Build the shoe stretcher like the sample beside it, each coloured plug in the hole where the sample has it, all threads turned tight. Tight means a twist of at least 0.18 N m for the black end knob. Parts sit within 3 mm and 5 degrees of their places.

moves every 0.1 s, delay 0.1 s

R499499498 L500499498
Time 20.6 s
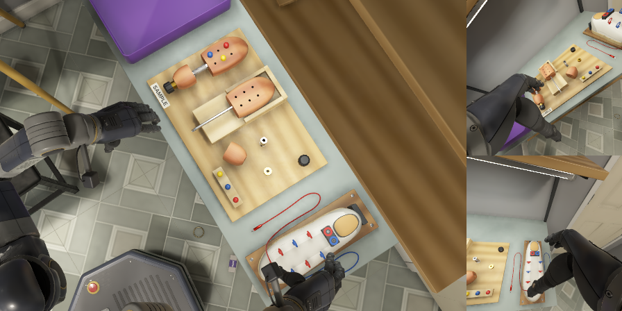C580 R539741236491592538599503515096t515488623i521606624m504606625r487607622l472604602e461746205 L448758304500600499411500455096t515512623i521394624m504394625r487393622l472396602e368759288

R499497498 L500496498
R499490499e501491500 L499490499e500491500
R500482499e501482500 L499482499e500483500
R500476498e501478500 L499477498e501479501
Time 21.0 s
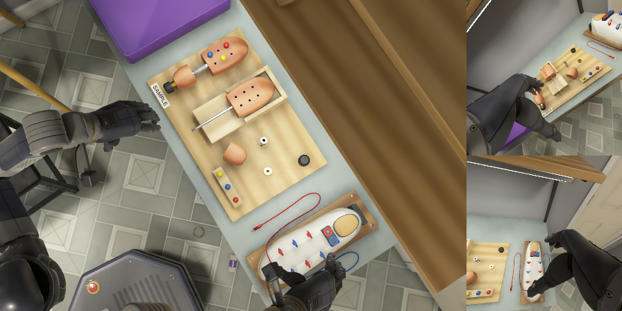C580 R539738236491592538599503515096t515488623i521606624m504606625r487607622l472604602e461744205 L448755304500600499411500455096t515512623i521394624m504394625r487393622l472396602e368757288

R499478498e501480500 L499477498e502480501
R499481498e500481500 L500480498e501481500
R500487499e498485500 L500486499e499486498
R499494499e499494500
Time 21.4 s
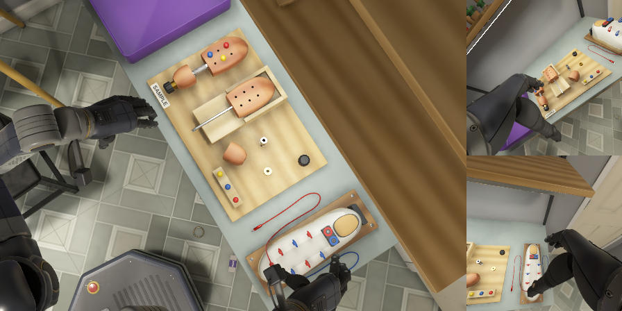C580 R539729236491592538599503515096t515488623i521606624m504606625r487607622l472604602e461734205 L448746304500600499411500455096t515512623i521394624m504394625r487393622l472396602e368748288

hold
hold
hold
R500499498
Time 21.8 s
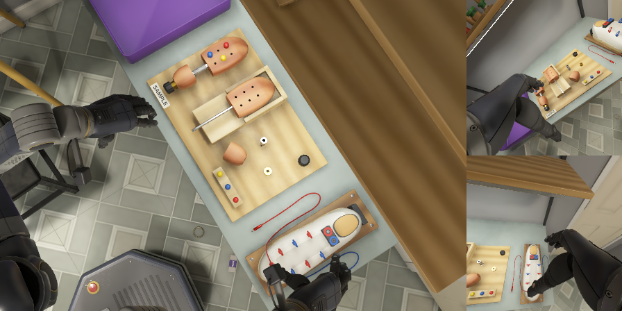C580 R539729236491592538599503515096t515488623i521606624m504606625r487607622l472604602e461733205 L448745304500600499411500455096t515512623i521394624m504394625r487393622l472396602e368747288

B500501500
B501507502
B503516504
B505526507
B506535509
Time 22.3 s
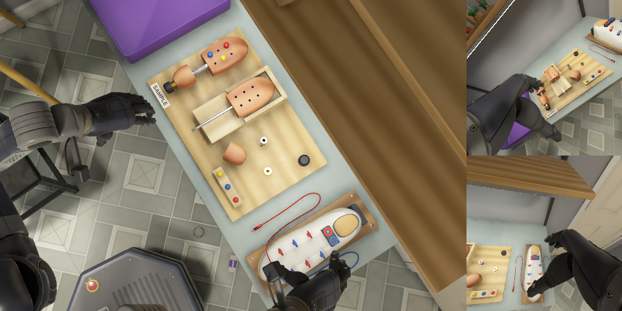C580 R538728239491592539599503516096t515488623i521606624m504606625r487607622l472604602e460733209 L446745306500600500411500454096t515512623i521394624m504394625r487393622l472396602e367747291

B507543511
B508549513
B508553515
B508556515
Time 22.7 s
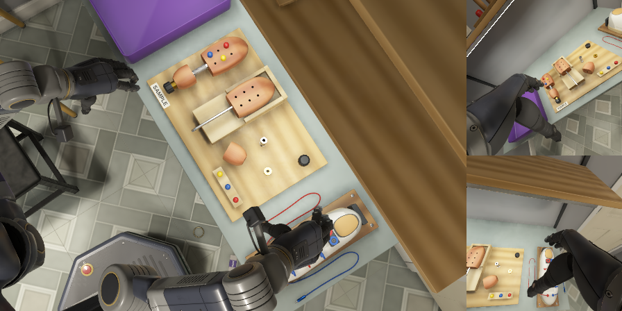C580 R530729262489592538598503519096t515488623i521606624m504606625r487607622l472604602e453733228 L436745326500600499413500451096t515512623i521394624m504394625r487393622l472396602e357747307

B509556515
B509554514
B508551514
B507547512
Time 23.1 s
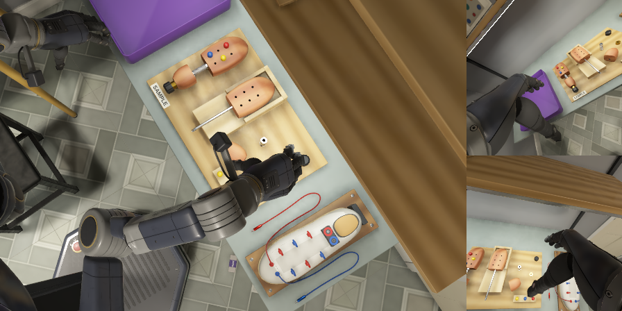C580 R517729292488592537597503524096t515488623i521606624m504606625r487607622l472604602e442733254 L420746351500600499415500447096t515512623i521394624m504394625r487393622l472396602e343747328

B507541511
B506533509
B504523506
B502513503
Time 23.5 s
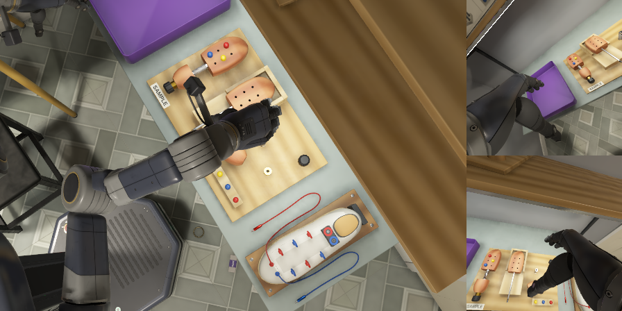C580 R507729313486592537596503527096t515488623i521606624m504606625r487607622l472604602e433733273 L408746370500600499417500444096t515512623i521394624m504394625r487393622l472396602e332747344

hold
hold
hold
hold
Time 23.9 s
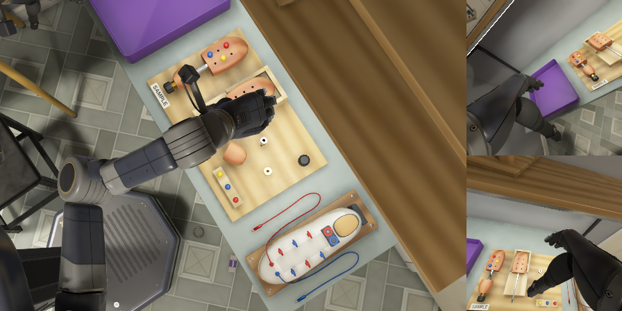C580 R506729316486592537596503528096t515488623i521606624m504606625r487607622l472604602e432733276 L407745372500600499417500444096t515512623i521394624m504394625r487393622l472396602e330746346

hold
hold
hold
hold
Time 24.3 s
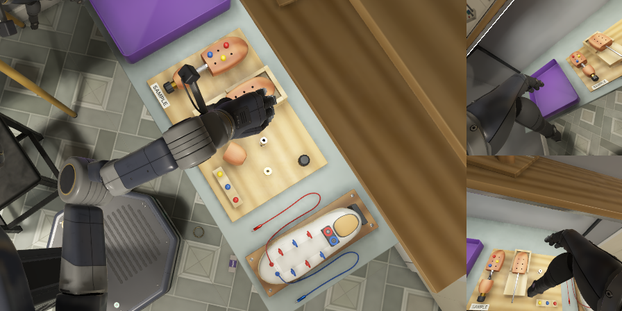C580 R505729317486592537596503528096t515488623i521606624m504606625r487607622l472604602e432733276 L407745373500600499417500444096t515512623i521394624m504394625r487393622l472396602e330747346

hold
Re507509499
R499499499e519518498
Re527523496
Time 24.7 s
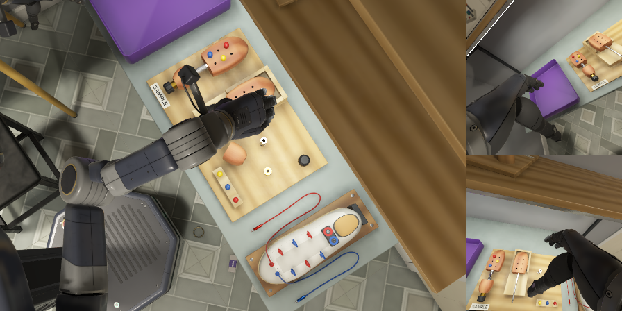C580 R505729316486592537596503528096t515488623i521606624m504606625r487607622l472604602e433734276 L407745372500600499417500444096t515512623i521394624m504394625r487393622l472396602e330746346

Re530523494
Re529518493
Re528515492
Re529514490
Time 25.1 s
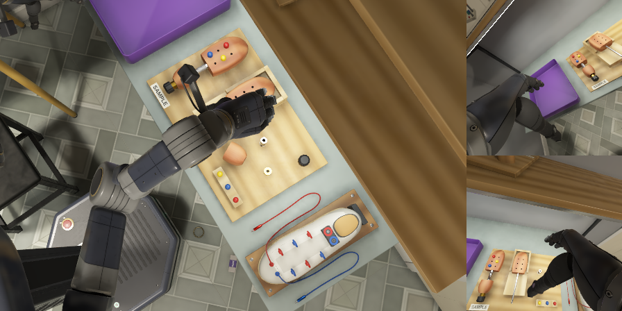C580 R506729316487592537596503527096t515488623i521606624m504606625r487607622l472604602e445744273 L407745372500600499417500444096t515512623i521394624m504394625r487393622l472396602e330747346

Re530513488
Re525509489
hold
hold
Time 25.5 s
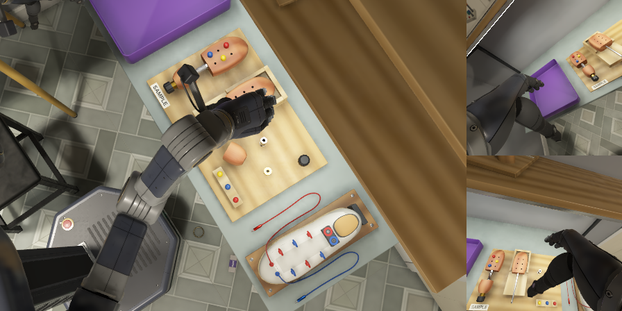C580 R505729316486592537596503527096t515488623i521606624m504606625r487607622l472604602e457749269 L407745372500600499417500444096t515512623i521394624m504394625r487393622l472396602e330747346

R499499499
hold
hold
hold
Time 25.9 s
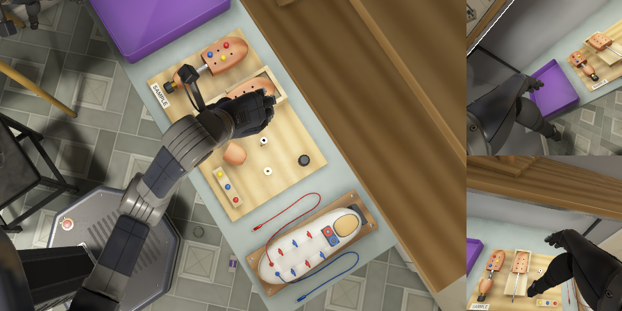C580 R505729317486592537596503528096t515488623i521606624m504606625r487607622l472604602e458749269 L407745372500600499417500444096t515512623i521394624m504394625r487393622l472396602e330747346

Li498500500m500512501r500507501l500501501
Li496500500m500543488r500533498l502518507
Li495500500m501558464r501561474l505549500
Lm502544455r502555453l507562474
Li498500500m502520466r499530452l504543454
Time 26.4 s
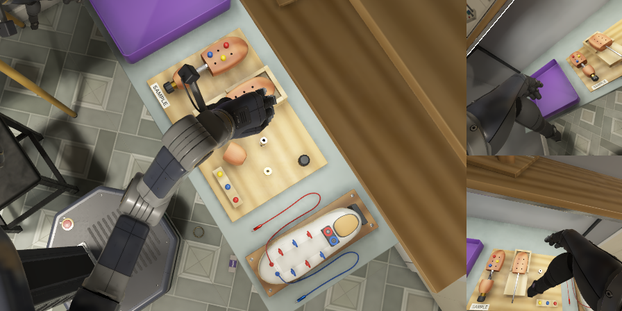C580 R505729316486592537596503528096t515488623i521606624m504606625r487607622l472604602e458749269 L407745372500600499417500444081t515512623i517394624m504437612r490430617l474418609e330747346

Lm501505485r500508472l501515461
Lm500502493r501501492l500501482
Lm500500495r501500498
Rm500499500 Lr501500498l501500498
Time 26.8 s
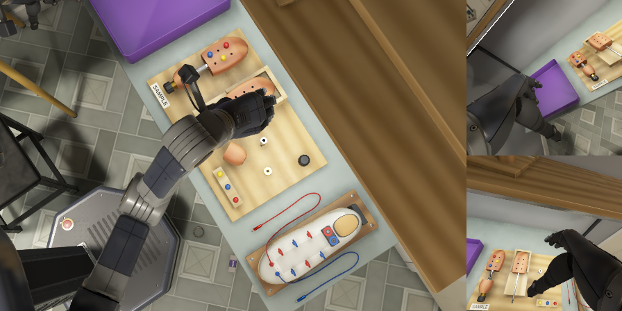C580 R505729316486592537596503528096t515488623i521606624m504606625r487607622l472604602e458749269 L407745372500600499417500444072t515512623i516395624m506457578r489460570l478461564e330747346

Ri498500500m500488501r500494501l500499500
Ri496500500m500457488r500467498l502482507 Lr500500498l501500498
Ri495500500m502442464r502438474l505451500 Lr500500498l500500498
Rm502456455r502445453l507438474 Ll500500498
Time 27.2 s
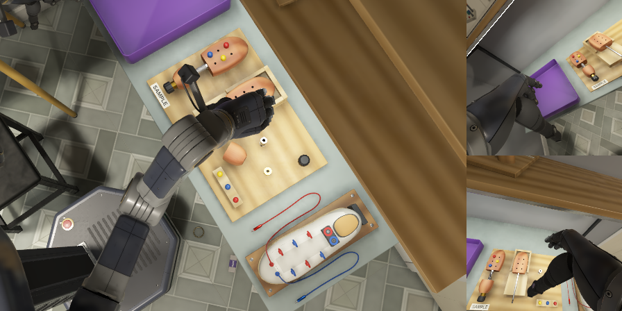C580 R505729316486592537596503528094t515488623i519606624m504589625r487596623l472600604e458749269 L407745372500600499417500444072t515512623i515394624m506456574r490460568l479461561e330747346

Ri498500500m502480465r503469452l505456455 Lr500500498
Rl503484459
Rm500498493r500499491l500499480
Rm500500496r501500497
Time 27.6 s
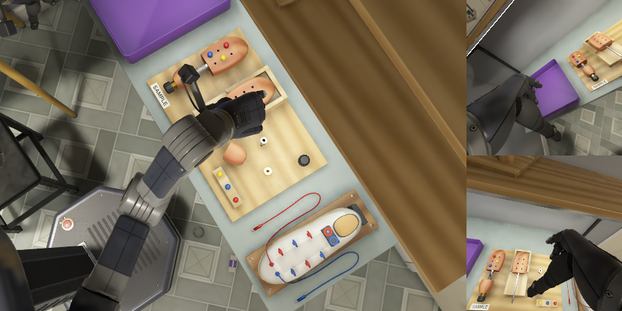C580 R505729316486592537596503528072t515488623i516605624m506544579r490539572l478538567e458749269 L407745372500600499417500444072t515512623i515394624m506456574r490460566l478461560e330747346

Rr501500498l501500498e506502497
Rr500500498l501501499e514502494
Rr500501497e518504491
Rr500500498e518502491
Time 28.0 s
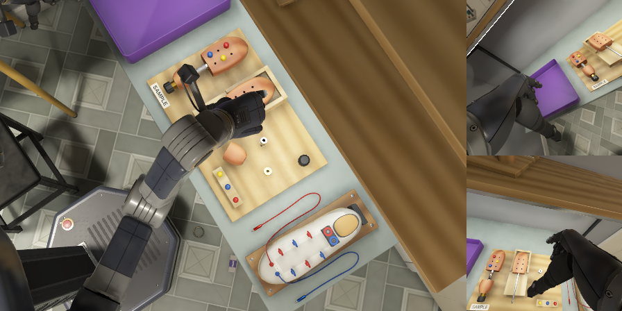C580 R505728317486592537596503528072t515488623i516605624m506544575r490539569l479539560e461750267 L407745372500600499417500444072t515512623i515394624m506456574r490460566l478461560e330747346

Rr500500498
Rr500500499
hold
hold
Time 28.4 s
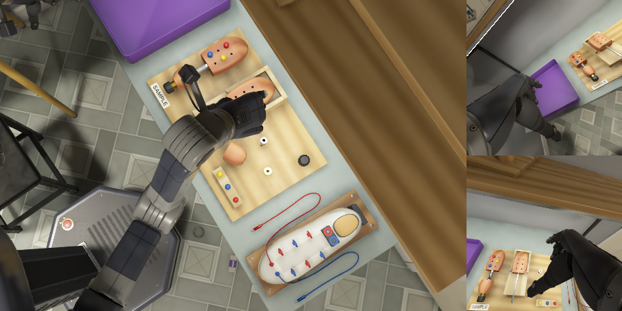C580 R506729316486592537596503527072t515488623i516606624m506544575r490540566l479539560e465751265 L407745372500600499417500444072t515512623i515394624m506456574r490460566l478461560e330747346

hold
R501504497501499500500t500502500i500499500 L504502498499500499500t500498500i500501500
R502510496503499501500t500510501i500491501 L509506498497501498500t500495501i500504501
R505519496506499501500t500513501i500488501 L518512498494501497500t500494501i500505501
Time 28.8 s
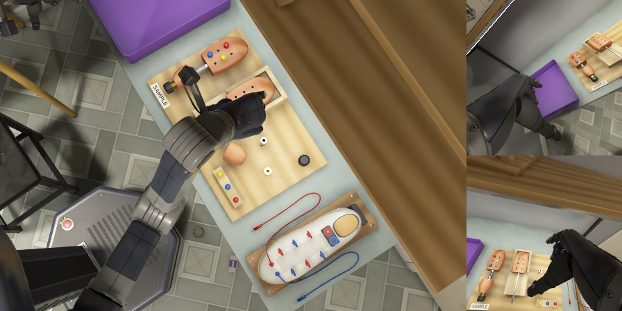C580 R506730316486592538596503528070t515489623i516604624m506544575r490540566l479539560e465752265 L408746372501600498417500444070t515511623i516396624m506456574r490460566l478461560e330747346

R507526495507498502500t500515501i500484501 L525517498492501496500t500493502i500508502
R508532494508498502500t500513500i500486500 L534523497489502494500t500485503i500516503m500500498r500499498l501500498
R508534493509498502500t500513500i500487500 L540527497487503492500t500495501i500506501m500500499r500499500l501500500
R508535493510498502500t500513500i500488500m500500498r500501499l500500499 L543531496486503492500t500488501i500511501m500500498r500499498l500500499e524524503
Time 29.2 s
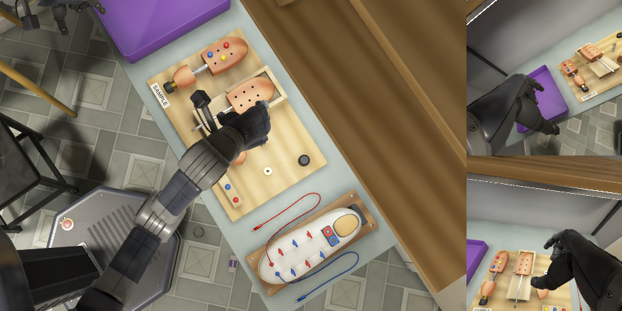C580 R509742315482586547595503531043t515507624i516585625m506544575r490540566l479539560e463764260 L421755371508598483415498447052t515499626i516409627m506456573r490460565l479461559e337753349

R508535493510498502500t500503500i500497500m500500499r500501500 L544532496486503491500t500482500i500517500m500500497r500500497l500500497e525524501
R508535493509498502500t500511499i500489499r500500499 L544532496485503491500t500506498i500493498m500500501r500500501l500500501e527525499
R508534493509498503500t500499500i500502500m500500501r500500501 L544533496485503491500e529524498
R508532494509498502500 L545533496486503491500i500484498r500500502l500500502
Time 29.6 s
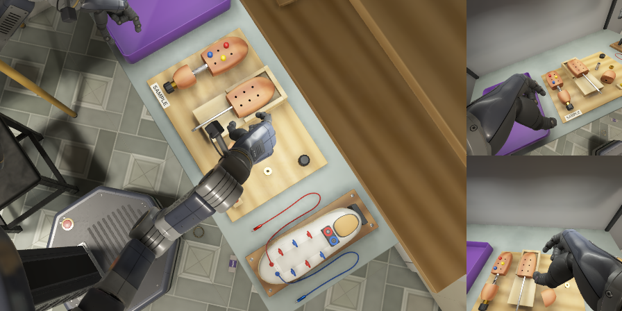C580 R512758313477578558594501535026t515518624i516574625m506544574r490540565l479539559e458778252 L441769369519590460412497452043t515493626i515413627m506456572r490460564l479461558e348764349

R507528495508498502500 L544534497486502491500r500500501l500500501
R505520496505499501500 L543534497486502492500t500502500
R502512497503499501500 L541534497486503492500
R500504498 L537533497487502492500
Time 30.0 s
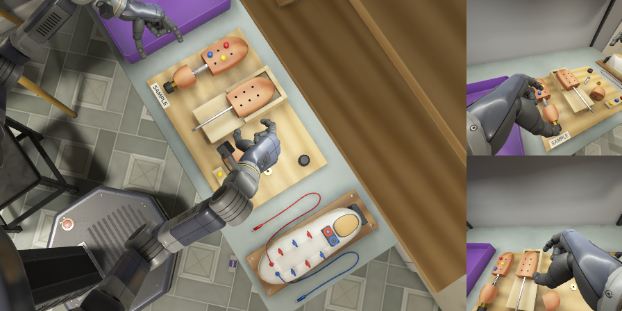C580 R515768312474571565593500537032t515514624i516579625m506544574r490540566l479539559e454787244 L461784368527575440410498456059t515503624i515403625m506456574r490460566l479461560e361774348

L533532497488501492500
L526527497490501494500e524504497
L519520498493501496500
L512512499496501497500
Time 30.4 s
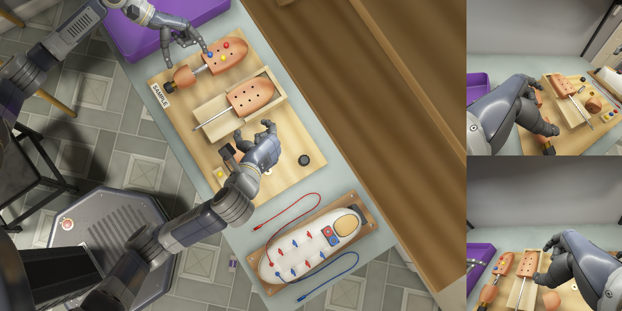C580 R515769312473571566593500537033t515514624i516580625m506544574r490540566l479539559e454788243 L475797366532561427409499459059t515503624i515403625m506456574r490460566l479461560e374778345

L506507498498500498500
L502502499499500499500
hold
hold
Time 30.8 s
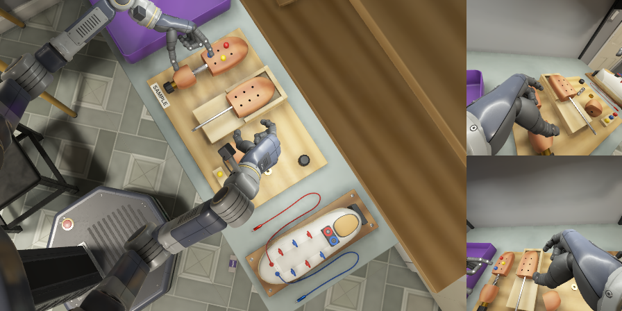C580 R515769312473571565593500537033t515514624i516580625m506544574r490540566l479539559e454788243 L478800366533557425408500460059t515503624i515403625m506456574r490460566l479461560e378778345

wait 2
L499499498
L499498497
R499499498
hold
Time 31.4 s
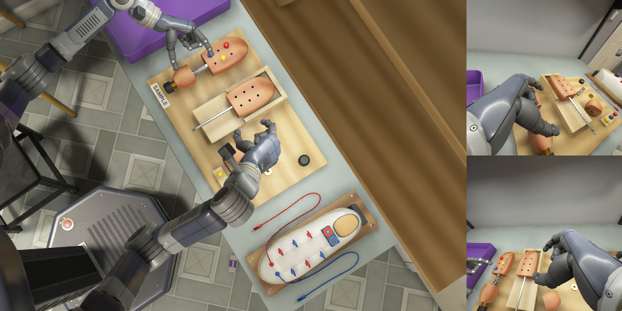C580 R515769312473571565593500538033t515514624i516580625m506544574r490540566l479539559e454788243 L478800366533557425408500460059t515503624i515403625m506456574r490460566l479461560e378778345

hold
R500500498
hold
R500499500501499499500
R500498503501497498500e507501497
R501499507501495497500e512500494
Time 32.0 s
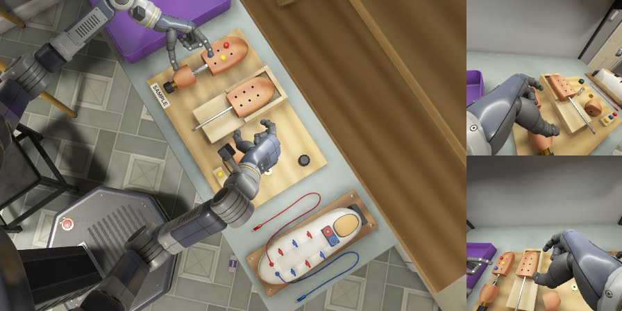C580 R515769312473570566592500538033t515514624i516580625m506544574r490540566l479539559e454788243 L478800366533557425408500460059t515503624i515403625m506456574r490460566l479461560e378778345

R502499510501493496500e515499492
R502501512501491496500e518498489
R502505513501489496500e521499486
R503510512501488496500e523499483
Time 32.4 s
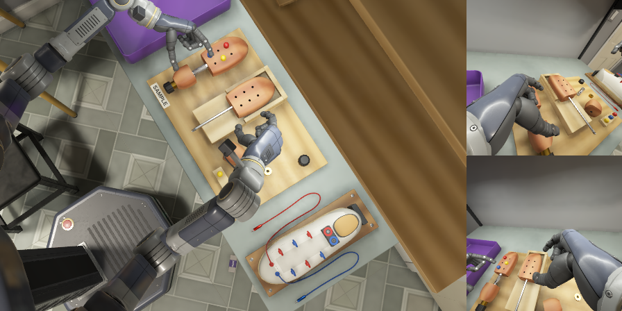C580 R516769317470571563588494548033t515514624i516580625m506544574r490540566l479539559e460788239 L478800366533557425408500460059t515503624i515403625m506456574r490460566l479461560e378778345

R505515509501489498500e524499480
R507520504500490499500e523498477
R509526499500492500500e522498475
R511530495500494502500e520498474
